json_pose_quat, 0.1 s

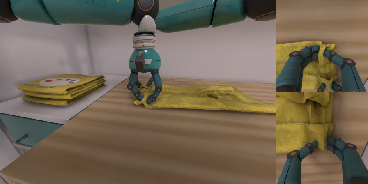R 607 -28 20, -1 4 -100, 13 99 4, 22, tips 0 -19 145, 12 20 147, -12 20 147. L 459 -23 18, -1 -4 -100, 25 97 -4, 9, tips 0 12 143, 12 -14 145, -12 -14 145. Base. Head 0 22. Camera 186 0 151, 93 0 -38, 0 -100 0
{"right": {"position": [0.607, -0.028, 0.020], "rotation": [0.006, -0.063, -0.998, -0.021], "gripper": 0.022, "thumb": [0.000, -0.019, 0.145], "index": [0.012, 0.020, 0.147], "middle": [-0.012, 0.020, 0.147]}, "left": {"position": [0.459, -0.023, 0.018], "rotation": [0.003, -0.125, -0.992, 0.021], "gripper": 0.009, "thumb": [0.000, 0.012, 0.143], "index": [0.012, -0.014, 0.145], "middle": [-0.012, -0.014, 0.145]}, "base": [0.000, 0.000, 0.000], "head": [0.000, 0.386]}

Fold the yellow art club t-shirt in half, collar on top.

{"right": {"position": [0.607, -0.030, 0.015], "rotation": [0.007, -0.063, -0.998, -0.020], "gripper": 0.011, "thumb": [0.000, -0.010, 0.142], "index": [0.012, 0.011, 0.145], "middle": [-0.012, 0.011, 0.144]}, "left": {"position": [0.459, -0.023, 0.016], "rotation": [0.004, -0.124, -0.992, 0.020], "gripper": 0.004, "thumb": [0.000, 0.007, 0.141], "index": [0.012, -0.009, 0.144], "middle": [-0.012, -0.009, 0.144]}, "head": [-0.001, 0.388]}
